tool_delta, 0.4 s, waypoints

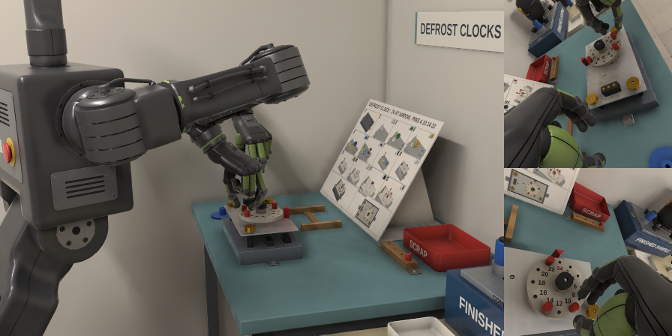R -27 399 1302, 1 100 1, 95 -1 -30, 20, tips 15 29 124, 24 64 126, 7 64 125, -10 40 66, -22 39 59. L -16 388 1548, 0 100 0, -50 0 86, 35, tips 15 -22 125, 24 -72 125, 7 -72 125, -10 -40 66, -21 -39 60. Base. Camera 514, -1 24 97, 100 3 0

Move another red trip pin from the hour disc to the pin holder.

R505500517500500502498t500502500i500497500m500498500r500500500l500500499 L500500500500500500501t500500500i500500500m500500500r500500500l500500500 B500500500
